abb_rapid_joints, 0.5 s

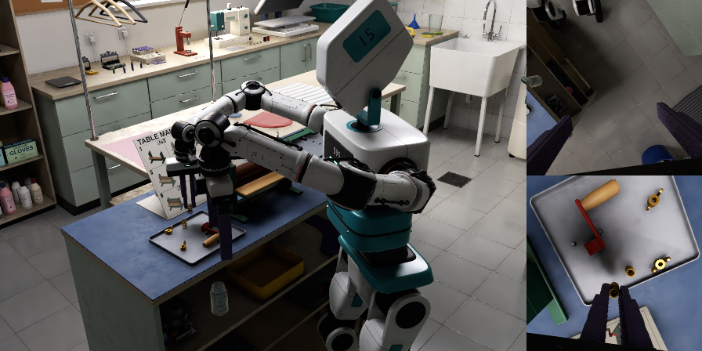R joints 108 43 -116 79 -74 79 -58, 544 -299 80, 1 0 -100, 100 0 1, 15. L joints 118 33 -96 64 108 -108 33, 537 257 289, 0 0 -100, 0 100 0, 128. Torso joints 396. Base. Camera 693 1234 922, -23 -87 -44, -96 27 -2
T_ROB_R: MoveAbsJ [108.5,42.9,-116.4,79.4,-74.3,79.0,-57.7], vmax, fine, tool0;
T_ROB_R: g_MoveTo 14.6;
T_ROB_L: MoveAbsJ [118.3,33.2,-96.4,64.3,107.8,-108.4,32.8], vmax, fine, tool0;
T_ROB_L: g_MoveTo 128.0;
Set_torso [396.5];
Set_base [0.0,0.0,0.0];

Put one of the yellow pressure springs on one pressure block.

T_ROB_R: MoveAbsJ [123.6,52.8,-110.9,93.0,-70.0,95.3,-67.9], vmax, fine, tool0;
T_ROB_R: g_MoveTo 0.0;
T_ROB_L: MoveAbsJ [118.3,33.2,-96.4,64.4,107.8,-108.4,32.8], vmax, fine, tool0;
